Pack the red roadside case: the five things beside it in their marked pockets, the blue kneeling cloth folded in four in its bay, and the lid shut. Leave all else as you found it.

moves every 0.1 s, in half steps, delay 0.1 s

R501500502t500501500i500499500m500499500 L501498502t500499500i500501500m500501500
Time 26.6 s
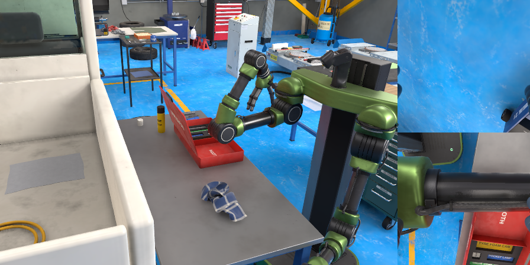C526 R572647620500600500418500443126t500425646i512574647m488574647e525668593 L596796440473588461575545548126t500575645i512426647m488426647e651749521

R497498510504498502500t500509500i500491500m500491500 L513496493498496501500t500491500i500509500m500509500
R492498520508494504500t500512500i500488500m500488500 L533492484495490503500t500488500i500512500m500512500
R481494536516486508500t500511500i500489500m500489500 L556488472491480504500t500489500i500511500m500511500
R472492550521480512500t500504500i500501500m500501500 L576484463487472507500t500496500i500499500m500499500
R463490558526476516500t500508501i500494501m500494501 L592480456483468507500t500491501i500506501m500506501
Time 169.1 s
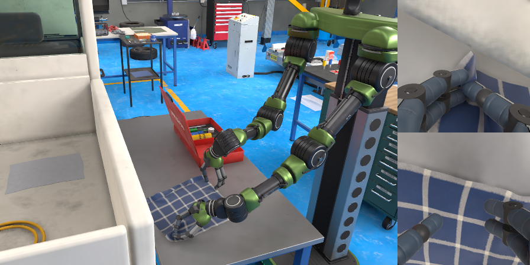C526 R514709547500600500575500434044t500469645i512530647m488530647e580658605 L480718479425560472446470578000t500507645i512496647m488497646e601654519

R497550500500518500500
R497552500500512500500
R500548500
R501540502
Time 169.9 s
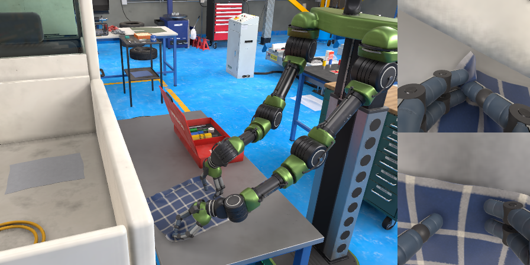C526 R513720547500600500569500428043t500469645i512529646m488529646e578654602 L481718479425560472446470578000t500507645i512496647m488497646e601654519

hold
Rt500501500i500499500m500499500
Rt500504500i500496500m500495500
hold
R503504505t500504500i500496500
Rt500504500i500496500m500496500
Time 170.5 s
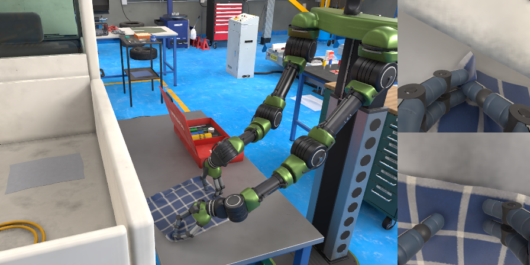C526 R513720547500600500569500428039t500471645i512527646m488526646e578654602 L481718479425560472446470578000t500507645i512496647m488497646e601654519

Rt500504500i500496500m500496500
Rt500504500m500496500
Rt500504501i500496501m500496501
Rt500504501m500496501
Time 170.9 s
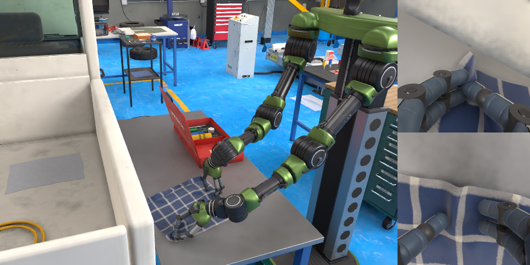C526 R513720547500600500569500428030t500475645i512523646m488522646e578655602 L481718479425560472446470578000t500507645i512496647m488497646e601654519

Rt500504501i500496501m500496501
R502506503t500505500i500495500m500495500
Rt500505500i500495500m500494500
Rt500505500i500495500m500494500
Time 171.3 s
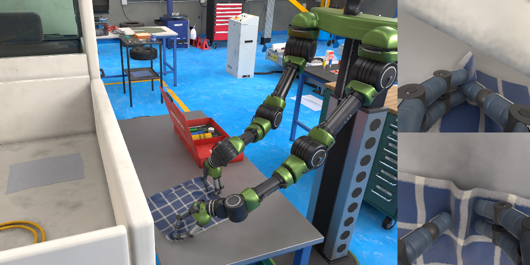C526 R513720547500600500569500428022t500480646i512519647m488518647e578655602 L481718479425560472446470578000t500507645i512496647m488497646e601654519

Rt500505500i500495500m500495500
R503504505t500505500i500496500m500495500
Rt500505500i500496500m500495500
Rt500504500i500496500m500495500
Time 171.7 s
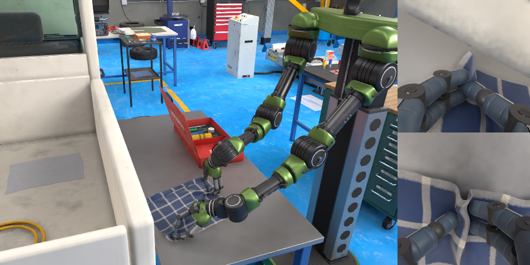C526 R513720547500600500569500428010t500486645i512513646m488512647e578654602 L481718479425560472446470578000t500507645i512496647m488497646e601654519

Rt500504500i500496500m500495500
R502506503t500504500i500496500m500495500
Rt500504500i500496500m500495500
Rt500504500i500496500m500495500
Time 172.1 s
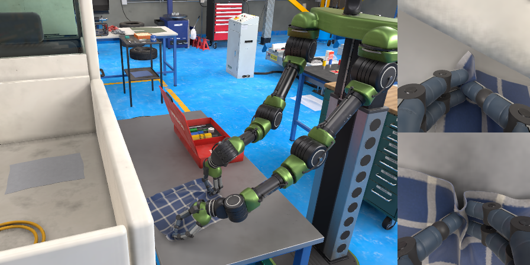C526 R513720547500600500569500428000t500491645i512509646m488506646e578655602 L481718479425560472446470578000t500507645i512496647m488497646e601654519

Rt500499500i500496500m500495500
R501504504i500495500m500499500
Rt500500499i500494499
R502506506i500494500
Rt500503499i500498499m500497499
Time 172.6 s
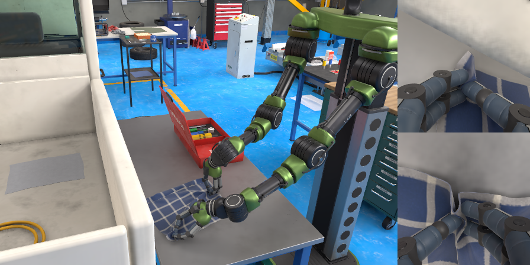C526 R513720547500600500569500428000t500489646i512505647m488504647e578654602 L481718479425560472446470578000t500507645i512496647m488497646e601654519

R503504505t500513494i500491495m500489495
Rt500523488i500484491m500482491
Rt500527484i500480489m500478488
hold
hold
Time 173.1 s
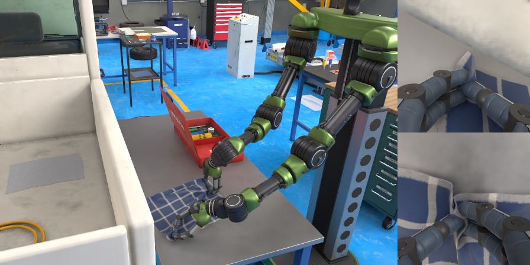C526 R513720547500600500569500428000t500491645i512503646m488504646e578655602 L481718479425560472446470578000t500507645i512496647m488497646e601654519

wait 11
L503496500t500479488i500516491m500515491
L503496498t500498496i500498497m500497497
L504496495t500518500i500483499m500479500
L504494492t500523501i500476500m500479500
R503502505 L506490484t500526502i500474501m500474501
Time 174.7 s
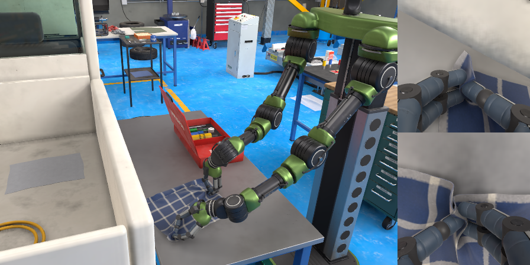C526 R513720547500600500569500428000t500491644i512503646m488503646e578655602 L481718478425560472446470578000t500508643i512493645m488493645e601654519

R507500507 L506482478t500513501i500484501m500480501
R517496513 L509462474500500497500i500494500m500483501
R527494517500498500500 L508442477501500494500m500487501
R543494529500494500500 L507438495504500485500m500498500
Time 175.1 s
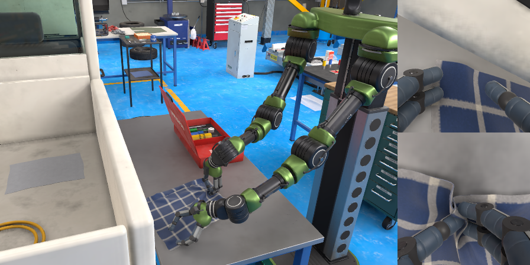C526 R514720547500600500569500428000t500491644i512503646m488503646e579656603 L481716475426560472446470578046t500532645i512470646m488468646e601653518

R557494538500490500500 L506450518505500472500m500504500
R569496544500488500500 L507468551509502461500m500506500
R574498548500488500500 L511482578512504455500m500505500
R575498547500486500500 L521490598515506452500
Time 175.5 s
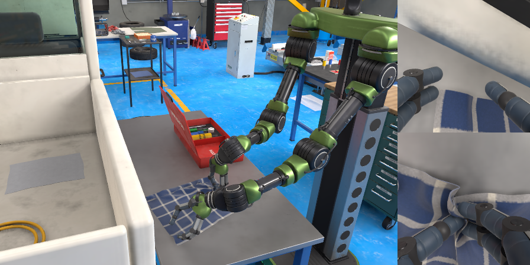C526 R521719552500600500572500431000t500492644i512503646m488503646e586664610 L482708476433570474443474578046t500532645i512470646m488467646e603656519

R577500549502486499500 L529494612517508451500
R577498549502486499500 L537494616517508451500
R577500549502486499500 L541494619517508451500
R575500547500486500500 L541494619517506451500
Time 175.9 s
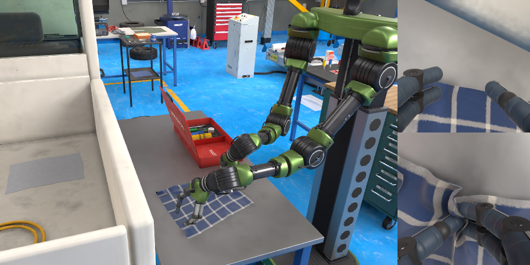C526 R533719559500600500577500437000t500492644i512502646m488503646e595672620 L486708493453587483441483579045t500532645i512470646m488470646e601657525

R571500545500488500500 L541494616517506451500
R558500537500490500500 L538494615517506451500
R541500527 L539494613515506452500
R523500515 L533494602513506456500
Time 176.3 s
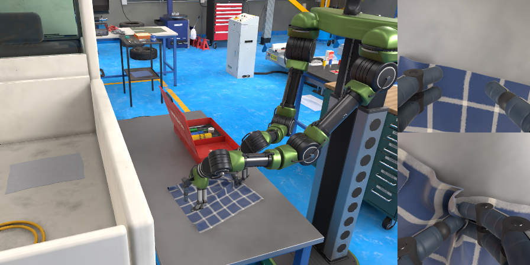C526 R544719566499600500581500442000t500492644i512502646m488503646e604677629 L492707509474596491440491579045t500532645i512470646m488470646e598656530

L529496585510504463500
L520496555
L511498529503502488500
hold
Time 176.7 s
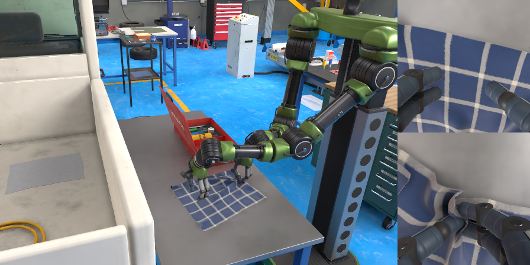C526 R547719568500600500582500443000t500492644i512502646m488503646e605678632 L498707526498600499441500581045t500532645i512470646m488470646e593653534

R503498500500498500500 L502496503502500499500
hold
hold
hold
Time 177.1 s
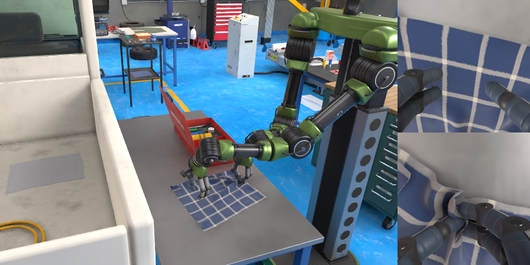C526 R548719568500600500583500444000t500492644i512502646m488503646e605678632 L498707527500600500441500581045t500532645i512470646m488470646e593652535

L485518510500504500500
L470538519500508500500
L463556524500510500500
L471562521500508500500
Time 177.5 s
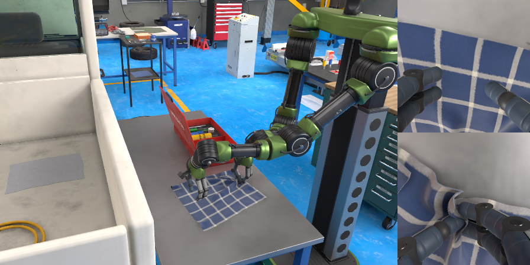C526 R548719568500600500583500444000t500492644i512502646m488503646e605678632 L495710529501600500443500582045t500532645i512470646m488470646e590650535

L483558514
L496548508
L502530503
hold
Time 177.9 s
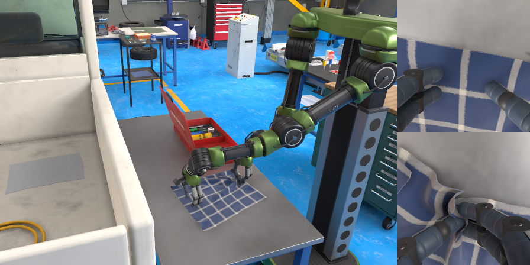C526 R548719568500600500583500444000t500492644i512502646m488503646e605678632 L492720531501600500445500584045t500532645i512470646m488470646e583641535

hold
Li500500501
Lm500500501
Lt500499501
Lt500495500i500504500m500504500
Li500505500m500505500
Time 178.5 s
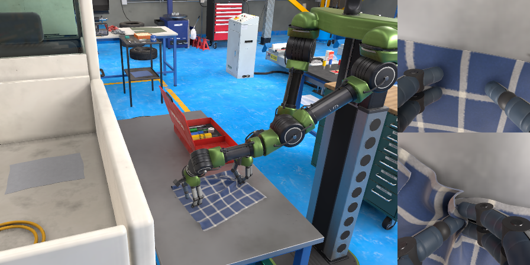C526 R548719568500600500583500444000t500492644i512502646m488503646e605678632 L492720531500600500445500584044t500531646i512470646m488470647e582639534

L506504501t500495500m500505500
Lt500495500i500504500m500505500
Lt500495500i500504500m500505500
Lt500495500i500504500m500505500
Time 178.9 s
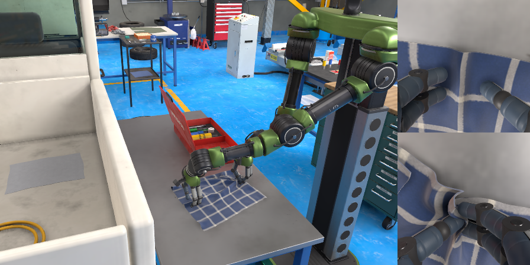C526 R548719568500600500583500444000t500492644i512502646m488503646e605678632 L492720531500600500445500584033t500525645i512475646m488475646e582639534

Lt500496500i500504500m500504500
Lt500496500i500504500m500504500
Lt500496500m500504500
Lt500496501i500504501m500504501
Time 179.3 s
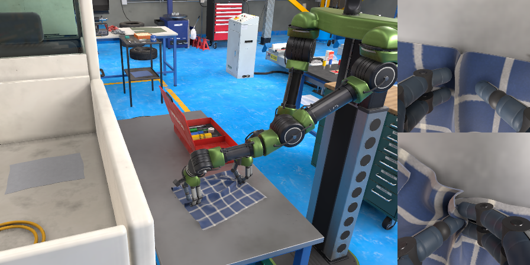C526 R548719568500600500583500444000t500492644i512502646m488503646e605678632 L492720531500600500445500584025t500521645i512479646m488480646e582639534

Lt500496501m500504501
Lt500496500i500504500m500504500
Lt500495500i500505500m500505500
Lt500495500i500505500m500505500
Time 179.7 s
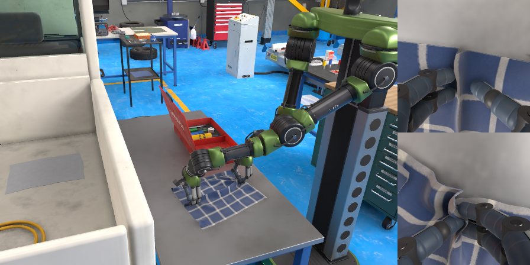C526 R548719568500600500583500444000t500492644i512502646m488503646e605678632 L492720531500600500445500584015t500516645i512484646m488484647e582639534

Lt500495500m500505500
Lt500495500i500505500m500505500
Lt500495500i500505500m500505500
Lt500496500i500504500m500505500
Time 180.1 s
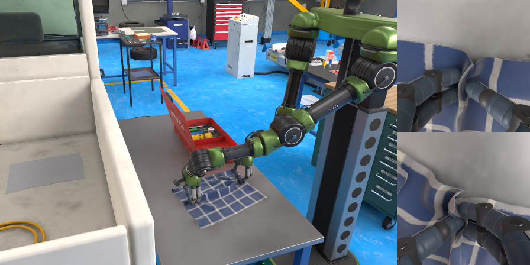C526 R548719568500600500583500444000t500492644i512502646m488503646e605678632 L492720531500600500445500584004t500510645i512489646m488490647e582639534

Lt500496500i500504500m500505500
Lt500495500i500505500m500505500
Lt500499500m500506500
L507504503i500506500m500506500
Lt500497499i500503499m500503499
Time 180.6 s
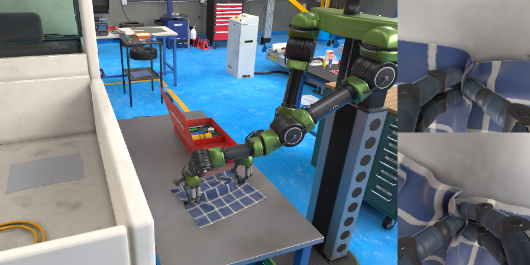C526 R548719568500600500583500444000t500492644i512502646m488503646e605678632 L492720531500600500445500584000t500508646i512491648m488493648e582639534

Lt500486494i500510496m500510495
Lt500476487i500517491m500517490
L507504503t500470482i500522488m500522487
hold
hold
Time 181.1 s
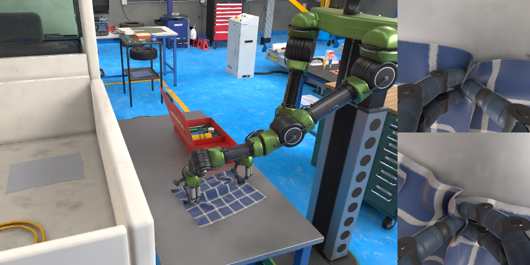C526 R548719568500600500583500444000t500492644i512502646m488503646e605678632 L492720531500600500445500584000t500507646i512493647m488495647e582639534

Lt500472483
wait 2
R498480501500496500500 L507480500
R496458501500490500500 L509454499498500501500
R491424501500482503500 L507416495498498504500
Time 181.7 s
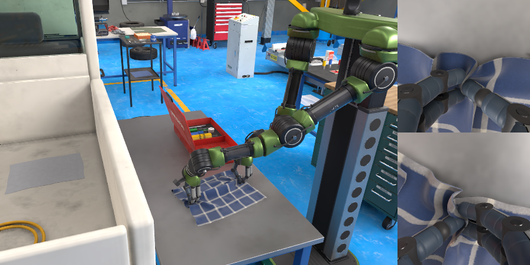C526 R547718568500600500583500445000t500492644i512502646m488503646e605678632 L492719531500600500445500584000t500506645i512494647m488495647e583640534

R488398504498478504500 L506388491498494504500
R482380506497476507500 L507372485497492507500
R476372507497476507500 L508368480497488507500
R465374513498474511500 L509374471497482510500
